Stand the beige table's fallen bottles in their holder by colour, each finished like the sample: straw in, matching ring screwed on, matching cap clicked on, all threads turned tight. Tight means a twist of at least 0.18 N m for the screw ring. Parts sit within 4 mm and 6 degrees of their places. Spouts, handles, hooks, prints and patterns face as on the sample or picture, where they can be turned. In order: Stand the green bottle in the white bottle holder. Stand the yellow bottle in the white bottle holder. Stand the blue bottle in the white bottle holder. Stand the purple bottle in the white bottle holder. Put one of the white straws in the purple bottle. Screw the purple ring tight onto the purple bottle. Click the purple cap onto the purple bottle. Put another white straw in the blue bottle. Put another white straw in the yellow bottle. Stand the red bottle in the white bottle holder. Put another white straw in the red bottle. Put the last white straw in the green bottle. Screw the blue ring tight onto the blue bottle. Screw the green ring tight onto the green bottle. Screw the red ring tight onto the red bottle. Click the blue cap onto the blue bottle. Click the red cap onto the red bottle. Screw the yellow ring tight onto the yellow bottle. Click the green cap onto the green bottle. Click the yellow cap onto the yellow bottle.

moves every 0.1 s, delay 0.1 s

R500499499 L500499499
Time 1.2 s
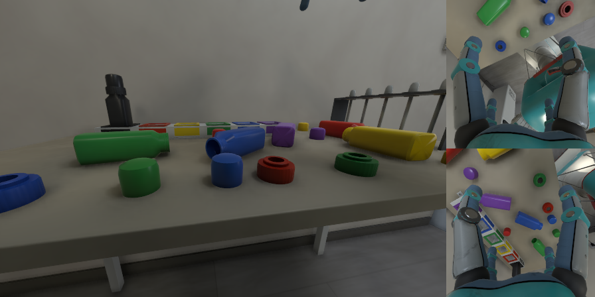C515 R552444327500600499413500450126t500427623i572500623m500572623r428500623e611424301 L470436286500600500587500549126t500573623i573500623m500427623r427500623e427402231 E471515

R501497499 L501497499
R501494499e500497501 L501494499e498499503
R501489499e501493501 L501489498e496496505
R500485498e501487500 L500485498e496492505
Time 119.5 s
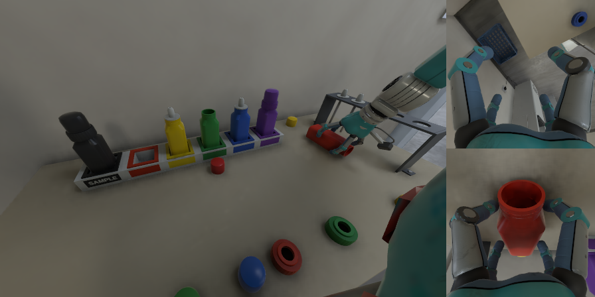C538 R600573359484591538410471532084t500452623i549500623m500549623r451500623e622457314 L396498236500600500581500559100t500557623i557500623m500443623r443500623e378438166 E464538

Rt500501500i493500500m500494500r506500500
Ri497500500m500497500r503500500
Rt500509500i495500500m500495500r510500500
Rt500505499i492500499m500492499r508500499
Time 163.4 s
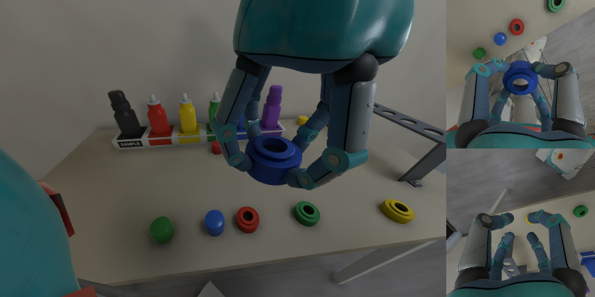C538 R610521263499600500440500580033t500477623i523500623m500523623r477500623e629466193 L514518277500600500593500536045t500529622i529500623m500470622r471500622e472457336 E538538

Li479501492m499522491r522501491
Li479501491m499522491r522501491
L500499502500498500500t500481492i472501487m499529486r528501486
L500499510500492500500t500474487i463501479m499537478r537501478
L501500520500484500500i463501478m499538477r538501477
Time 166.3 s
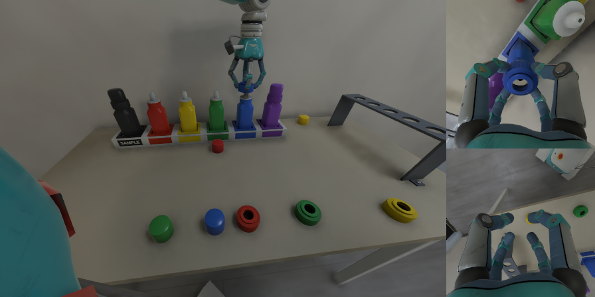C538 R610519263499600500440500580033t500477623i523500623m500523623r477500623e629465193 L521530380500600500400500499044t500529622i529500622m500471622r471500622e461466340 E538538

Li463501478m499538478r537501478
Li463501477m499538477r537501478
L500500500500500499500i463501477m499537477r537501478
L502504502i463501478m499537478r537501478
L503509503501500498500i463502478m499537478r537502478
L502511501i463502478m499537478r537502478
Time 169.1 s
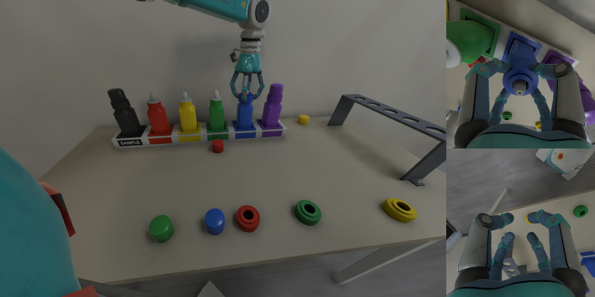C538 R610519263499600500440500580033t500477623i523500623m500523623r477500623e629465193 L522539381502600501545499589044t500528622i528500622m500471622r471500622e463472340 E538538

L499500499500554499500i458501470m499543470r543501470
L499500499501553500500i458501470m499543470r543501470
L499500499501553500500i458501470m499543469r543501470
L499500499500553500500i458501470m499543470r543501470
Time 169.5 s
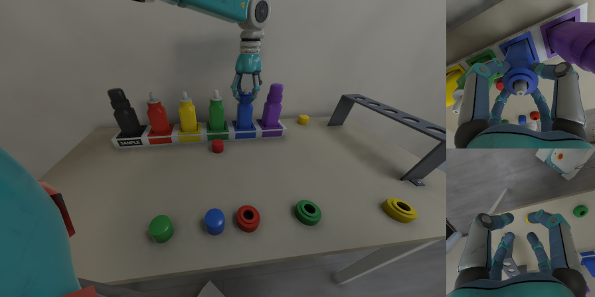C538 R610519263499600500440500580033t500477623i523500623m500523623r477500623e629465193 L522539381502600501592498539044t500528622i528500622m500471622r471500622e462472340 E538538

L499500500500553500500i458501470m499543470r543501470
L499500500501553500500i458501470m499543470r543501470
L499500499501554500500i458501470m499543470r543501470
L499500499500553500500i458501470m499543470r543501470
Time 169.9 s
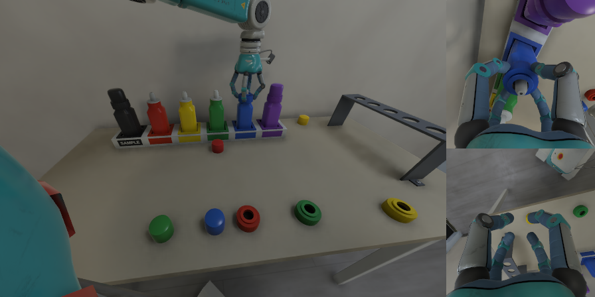C538 R610519263499600500440500580033t500477623i523500623m500523623r477500623e629465193 L522539381502600501592499461044t500528622i528500622m500471622r471500622e462472340 E538538

L499500499500553500500i458501470m499543470r543501470
L499500499500553500500i458501470m499543470r543501470
L499500500500554500500i458501470m499543470r543501470
L499500500501554500500i458501470m499543470r543501470
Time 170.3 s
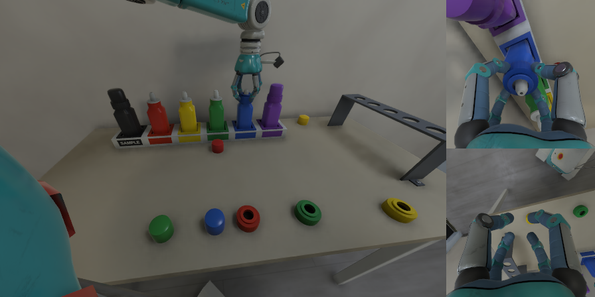C538 R610519263499600500440500580033t500477623i523500623m500523623r477500623e629465193 L522539381502600500528500404044t500528622i528500622m500471622r471500622e463473339 E538538

L499500499501553500500i458501470m499543470r543501470
L499500499500553500500i458501470m499543470r543501470
L499500500500553500500i458501470m499543470r543501470
L499500500501547500500t500479491i469501484m499532484r532501484
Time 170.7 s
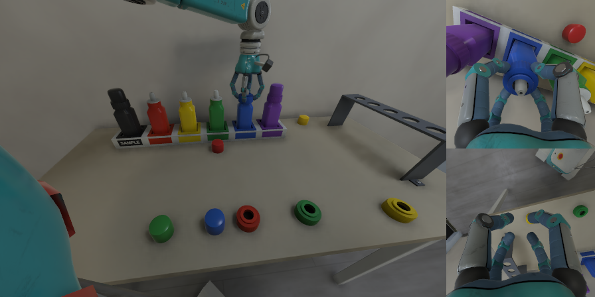C538 R610519263499600500440500580033t500477623i523500623m500523623r477500623e629465193 L522539381502600500459501409044t500528622i528500622m500471622r471500622e463473339 E538538

L499500500501528500500t500495499i492500498m500509498r508500498
L499500500500504500500t500501500i501500500m500499500r499500500
L499500500500475500500t500502500i502500500m500498500r498500500
L499500499499453500500t500503500i502500500m500497500r497500500
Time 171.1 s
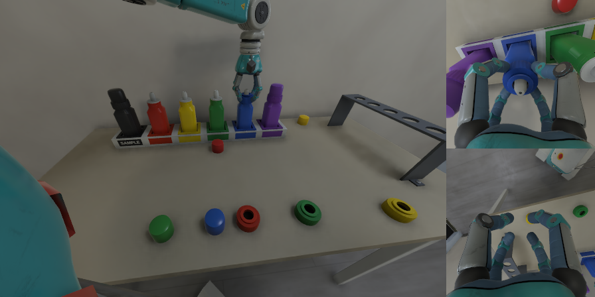C538 R610519263499600500440500580033t500477623i523500623m500523623r477500623e629465194 L522539381502600500429502430048t500530622i531500622m500469623r469500622e463473340 E538538

L499500499499444500500i502500500
L499498499500444500500t500502500r498500500
L500497499500444500500
L500497500500444500500
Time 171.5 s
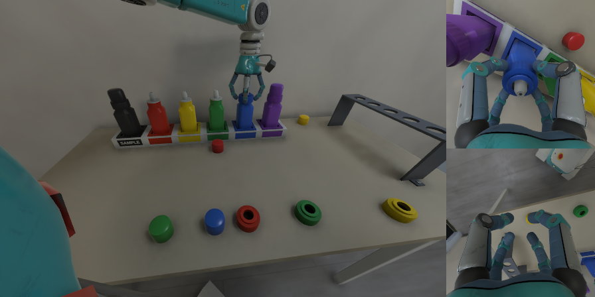C538 R610519263499600500440500580033t500477623i523500623m500523623r477500623e629465193 L522539381502600500502500400053t500533622i533500623m500467623r467500622e462473339 E538538

L500498500499445500500
L499499499499445500500t500501500i501500500m500499500r499500500
L499498499500444500500i502500500
L499498499500444500500t500501500m500498500r499500500
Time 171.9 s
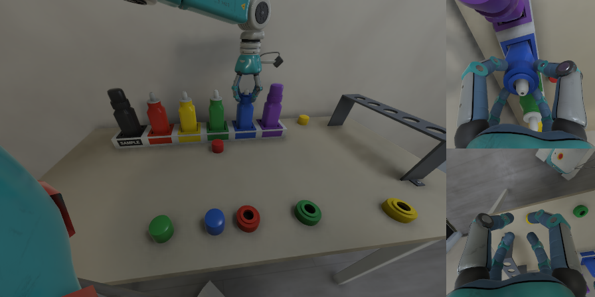C538 R610519263499600500440500580033t500477623i523500623m500523623r477500623e629465193 L522539381502600500568499426053t500533622i533500623m500467623r466500622e463473339 E538538

L500498499500444499500t500501501r499500501
L500498499499444500500t500501501
L499498500499444500500i501500501
L500498499500445500500t500501500r499500500
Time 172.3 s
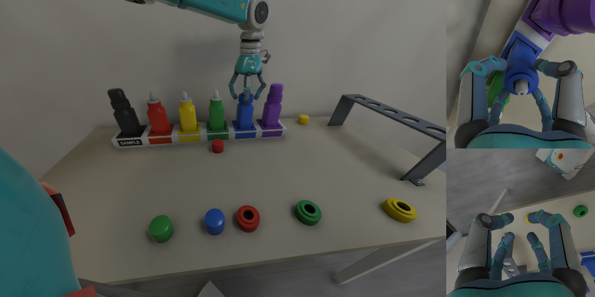C538 R610519263499600500440500580033t500477623i523500623m500523623r477500623e629465193 L522539381502600500599498512057t500535623i535500623m500465623r465500623e463472339 E538538

L499499499500445500500
L499498499499444500500
L499498500499444500500
L500498500500445500500
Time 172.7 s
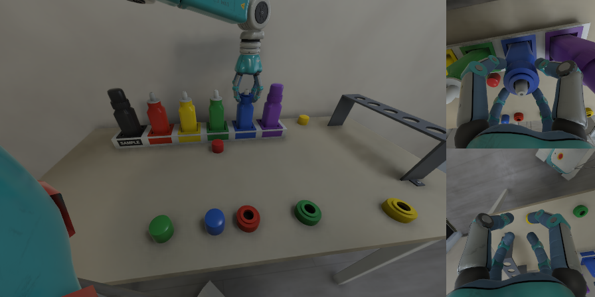C538 R610519263499600500440500580033t500477623i523500623m500523623r477500623e629465193 L522539381502600500566499575057t500536623i536500623m500465623r464500623e462472340 E538538

L500498499500445500500
L500498499500444500500
L499498499499444500500
L499498499499444500500
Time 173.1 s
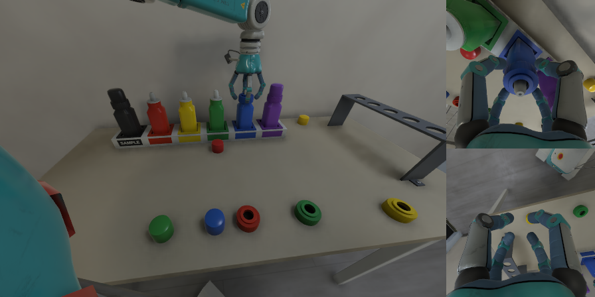C538 R610519263499600500440500580033t500477623i523500623m500523623r477500623e629465193 L522539381502600501489500599058t500536623i536500623m500465623r464500623e462472340 E538538

L499498500499444500500
L500498499500451500500t500494500i494500500m500505501r506500500
L500498499500471500500t500490500m500509501r510500500
L499498499500489500500t500495500i494500500m500504501r505500500
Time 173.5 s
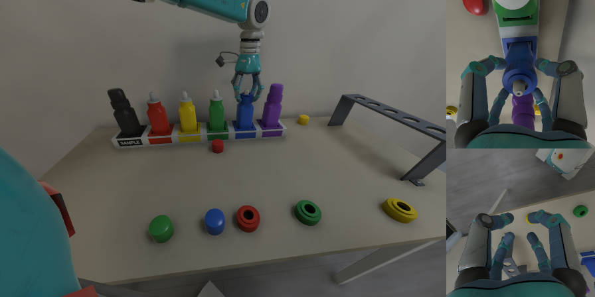C538 R610519263499600500440500580033t500477623i523500623m500523623r477500623e629465193 L522539381502600500421501562056t500535623i535500623m500465623r465500623e462472340 E538538

Lt500495500i494500500m500502500r505500500
Lt500490497i486500496m500515495r514500496
Lt500477489i469500484m500533483r532500484
L500499500t500467480i456500469m500546468r545500469
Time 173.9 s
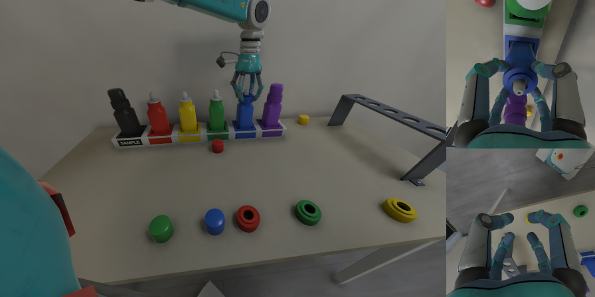C538 R610519263499600500440500580033t500477623i523500623m500523623r477500623e629465193 L522539381502600500416501554046t500529624i530500624m500469624r470500624e462472340 E538538

Lt500467480i456500469m500545468r544500468
Lt500467480i456500469m500546468r545500468
Lm500546467
hold
Li456500468
L500497499
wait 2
L499498499500501500500
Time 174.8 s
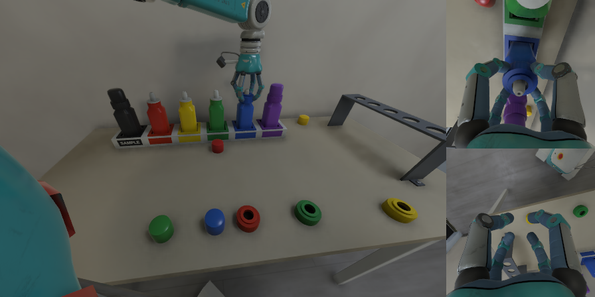C538 R610519263499600500440500580033t500477623i523500623m500523623r477500623e629465193 L522539381502600500416501554044t500528623i529500623m500470623r471500623e463472339 E538538

L499498499500514500500
L499499499501532499500
L500500499501543499500
L500501499500546500500
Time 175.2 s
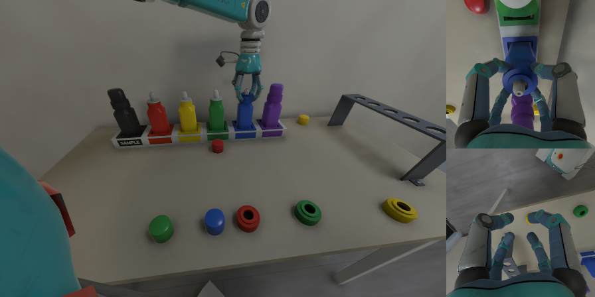C538 R610519263499600500440500580033t500477623i523500623m500523623r477500623e629465193 L522539381502600500431501572044t500528623i529500623m500470623r471500623e462472340 E538538

L500501499500546500500
L500501499501546500500
L499501499501546500500
L499501499501547500500
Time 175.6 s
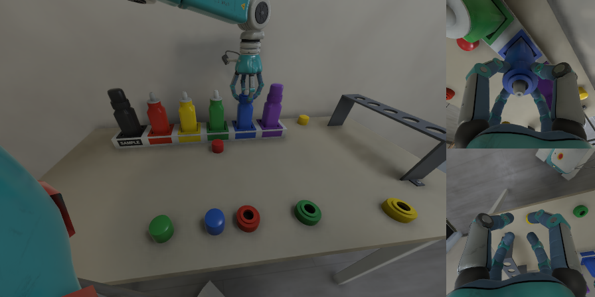C538 R610519263499600500440500580033t500477623i523500623m500523623r477500623e629465193 L522539381502600500492500600044t500528623i529500623m500470623r471500623e463472339 E538538

L499501499500546500500
L499501499500546500500
L499500499501547500500
L499501499501547500500
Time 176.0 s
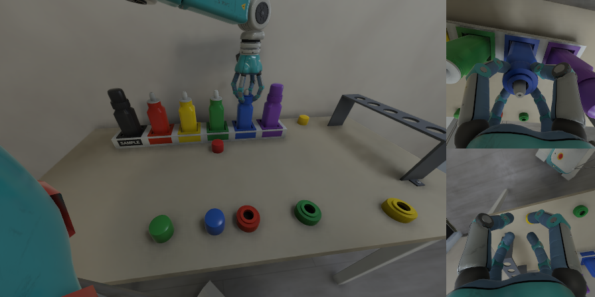C538 R610519263499600500440500580033t500477623i523500623m500523623r477500623e629465193 L523539381502600500557499582044t500528623i529500623m500470623r471500623e463473339 E538538

L499501499500546500500
L499500499500546500500
L498501499501546500500
L498501499501546499500
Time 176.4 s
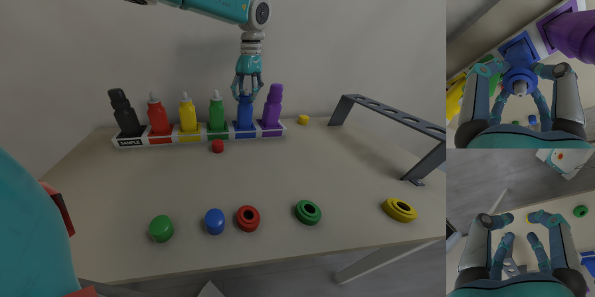C538 R610519263499600500440500580033t500477623i523500623m500523623r477500623e629465193 L523539381502600500596498526044t500528623i529500623m500470623r471500623e463473339 E538538

L498501499500546500500
L499501500500547500500
L499500500501547500500
L499500500501546500500
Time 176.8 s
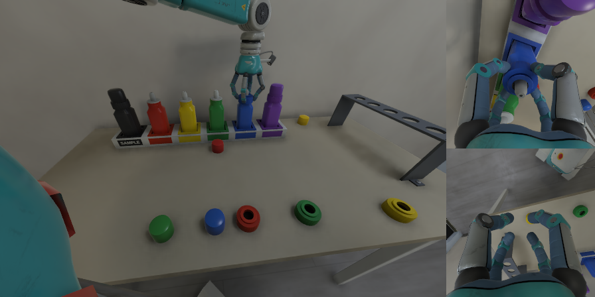C538 R610519263499600500440500580033t500477623i523500623m500523623r477500623e629465193 L523540381502600500591498458044t500528623i528500623m500470623r471500623e463473339 E538538

L499501500501546500500
L499500500500546499500
L499500500500546500500
L499500500501537500500
